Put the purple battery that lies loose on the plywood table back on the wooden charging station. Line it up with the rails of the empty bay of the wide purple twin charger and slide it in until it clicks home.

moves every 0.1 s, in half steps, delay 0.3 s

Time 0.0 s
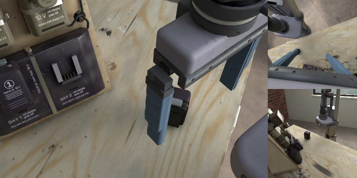C555 R522600311500600500422500437128e586565332

hold
R499502504500498500500
R498508511499492502500
R499516523497484505500
R500522533495478505500
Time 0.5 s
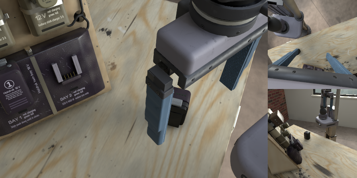C555 R522600311500600500422500437128e586565332

R498530542493472506500
R497536548492468508500
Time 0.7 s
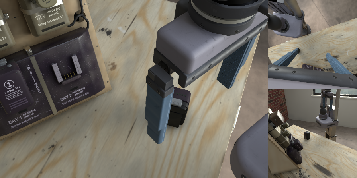C555 R522601313499600499425498434128e587565333

R497538548492466510500
R499538548493466512500
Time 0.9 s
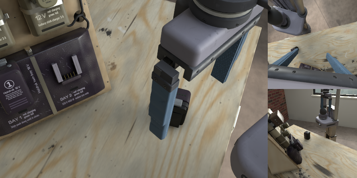C555 R522604317497600496432495427128e591565334

R501538547493466512500
R501540545495466512500
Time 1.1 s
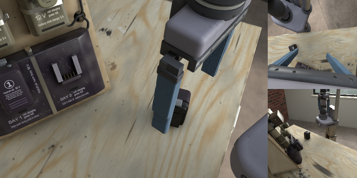C555 R521608322494600492442490419128e595564336

R501540545495466512500
R503542545495464512500
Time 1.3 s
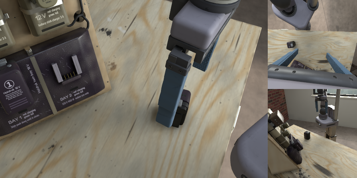C555 R521613328491599488453485413128e600564337

R504542542495466514500
R504544542495466514500
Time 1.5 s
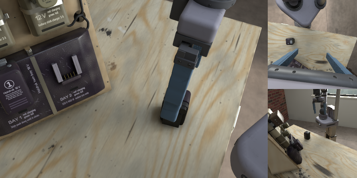C555 R521617333488598484466481408128e603564337

R505544544495466514500
R505544544497466513500
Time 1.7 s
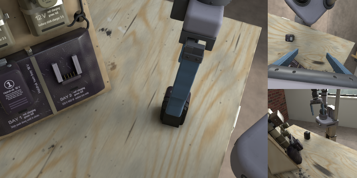C555 R522622338486597480479477405128e605564336

R504542542497466513500
R506544542495466514500
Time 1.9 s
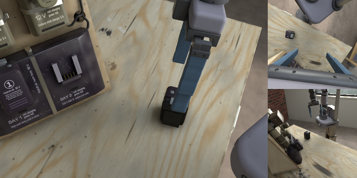C555 R522627342484596475493474404128e606564335

R506544542495466514500
R506544542496466515500
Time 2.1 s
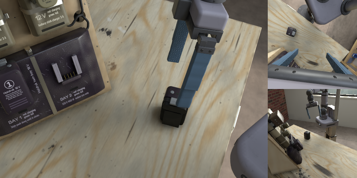C555 R522632347482594471506472404128e605564335

R508544541496468515500
R510546541496468515500
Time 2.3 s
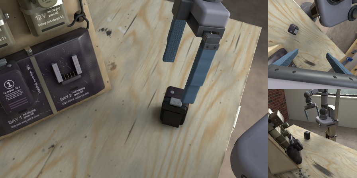C555 R523637352481592467520470407128e602564336

R510546541496468517500
R510546543496468517500
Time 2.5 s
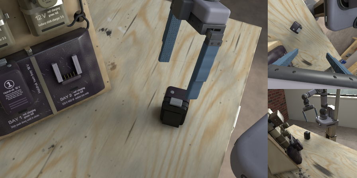C555 R524641356480590462534470411128e599564338

R510546543496468517500
R510546543494468518500
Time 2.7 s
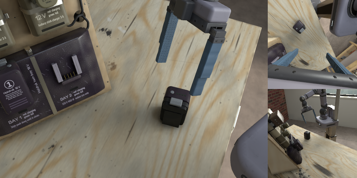C555 R525646361479588458546471416128e596564341

R514548540495470520500
R516550541495470520500
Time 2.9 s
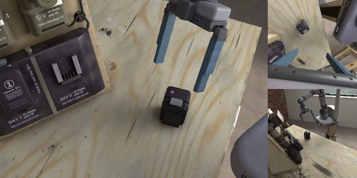C555 R526652366479586453558473423128e592565345

R516550541496470519500
R516550541497470521500
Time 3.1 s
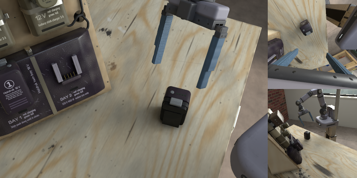C555 R527657370479583448569475432128e588566351

R516552541495470522500
R518552541495470522500
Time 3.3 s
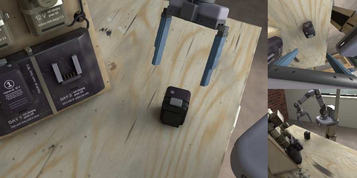C555 R529662375478580444578479441128e585569358

R518548539497474521500
R517544535496476519500
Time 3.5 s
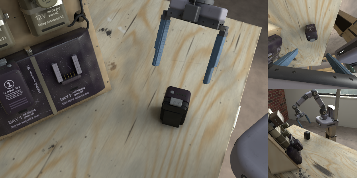C555 R531668380478577440586486450128e582572365

R514536525497480515500
R508524517498488511500
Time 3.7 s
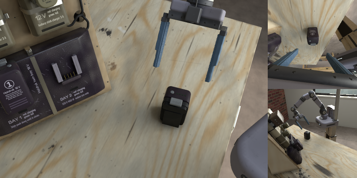C555 R533674384479574436591492460128e580577373

R504512509499494506500
hold
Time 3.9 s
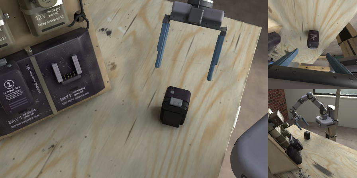C555 R535678388480571433595498469128e578581379

hold
R498502500
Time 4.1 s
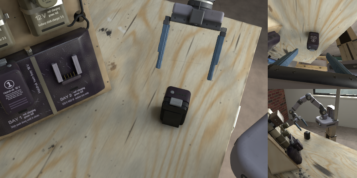C555 R536681389480570432596501472128e578584383

R497508497
R496518493
R495532487
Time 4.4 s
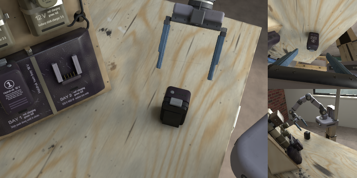C555 R536681389480570432596502473128e578585383

R494546483500500502500
R493556479
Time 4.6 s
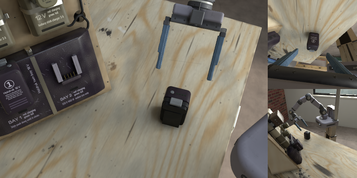C555 R536681389480570432596502473128e577585383

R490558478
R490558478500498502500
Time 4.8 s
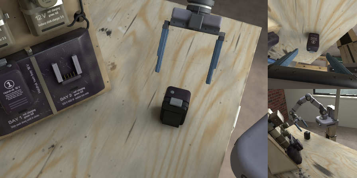C555 R535685388480570432596502473128e577586384

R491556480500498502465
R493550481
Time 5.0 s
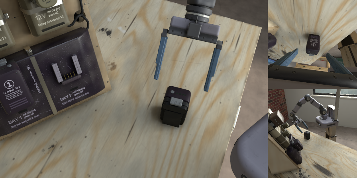C555 R534691385479570432596502473128e575588385

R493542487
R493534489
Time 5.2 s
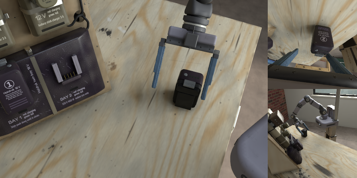C555 R533696384479570432596503473128e573591387

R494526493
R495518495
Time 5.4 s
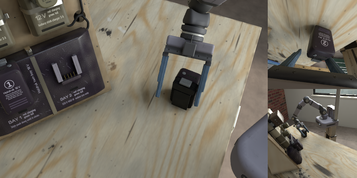C555 R533703381479570432596503474093e571593388

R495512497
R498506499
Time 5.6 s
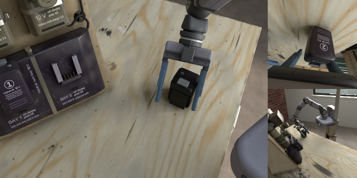C555 R532707379479570432596503474094e570595389

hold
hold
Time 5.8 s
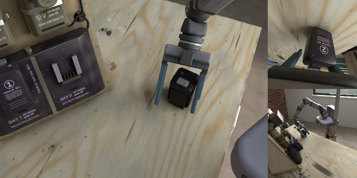C555 R532709379479570432596503474094e569596390

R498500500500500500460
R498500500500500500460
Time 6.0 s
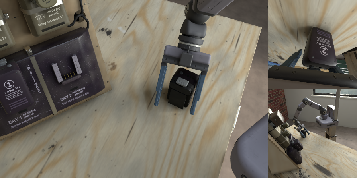C555 R532709379479570432596503474094e569597390

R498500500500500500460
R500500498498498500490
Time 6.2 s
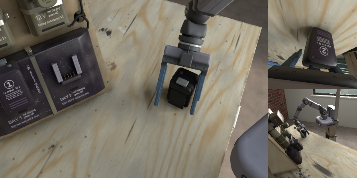C555 R531709379479570432596503474094e569597390

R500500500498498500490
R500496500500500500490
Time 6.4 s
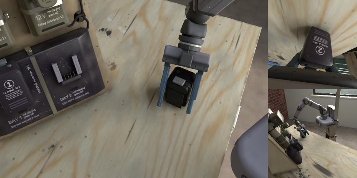C555 R531709379479570432596503473075e569596390

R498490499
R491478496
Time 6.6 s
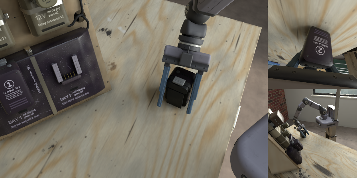C555 R531709378479570432596503474075e569596390

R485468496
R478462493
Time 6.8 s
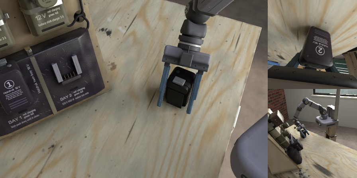C555 R531709378479570432596503474075e569597390

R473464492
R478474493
